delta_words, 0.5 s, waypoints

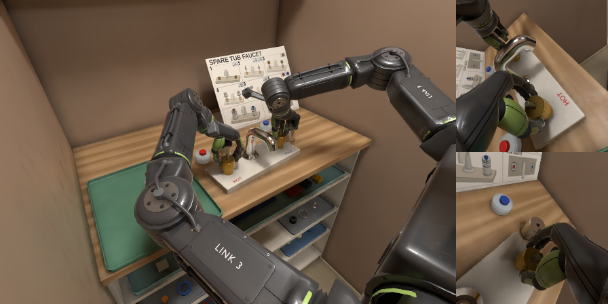R 175 439 723, 1 100 0, 58 0 82, 38, tips 16 20 124, 24 73 125, 6 73 125, -10 40 66, -21 39 59. L -7 434 584, 0 100 -1, -86 0 -52, 38, tips 15 -19 124, 24 -73 125, 6 -72 125, -10 -40 65, -21 -39 59. Base. Camera 505, -1 57 82, 100 1 0

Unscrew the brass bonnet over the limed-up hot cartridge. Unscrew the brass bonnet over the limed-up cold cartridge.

R near 1 ccw 50 close 17t500523495i499488498m500488497r500500495l502500495 L right 1 near 2 ccw 50 tipleft 1 close 19t504476494i499513498m499511497r500500495l501500496 B500500500
